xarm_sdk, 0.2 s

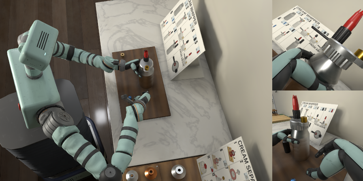R 485 -162 150, -8 64 -76, 99 14 1, 20, tips 13 17 104, 13 62 105, 6 37 62. L 574 -32 132, 45 -89 -9, -89 -45 1, 77, tips 13 4 105, 20 -88 105, 5 -84 105. Base. Camera 235 -810 1469, 16 45 -88, 92 -38 -3
right.set_servo_cartesian([485.2, -161.8, 149.9, 179.5, -40.3, 98.2])
right.set_gripper_position(211)
right.move_thumb(12.9, 16.6, 104.4)
right.move_index(12.8, 61.7, 105.4)
right.move_middle(5.6, 36.7, 62.2)
left.set_servo_cartesian([573.8, -32.1, 132.3, 176.3, -84.8, -59.5])
left.set_gripper_position(812)
left.move_thumb(12.7, 3.5, 104.5)
left.move_index(19.9, -88.2, 104.6)
left.move_middle(5.3, -83.9, 105.4)
base.move(0.0, 0.0, 0.0)

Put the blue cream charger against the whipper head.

right.set_servo_cartesian([468.3, -169.7, 108.9, 180.2, -37.9, 103.2])
right.set_gripper_position(215)
right.move_thumb(13.1, 16.6, 104.4)
right.move_index(12.6, 60.9, 105.4)
right.move_middle(5.6, 36.8, 62.3)
left.set_servo_cartesian([573.7, -32.4, 132.3, 177.4, -84.8, -60.6])
left.set_gripper_position(659)
left.move_thumb(13.0, -15.8, 106.4)
left.move_index(19.0, -78.8, 107.4)
left.move_middle(5.3, -74.5, 105.5)
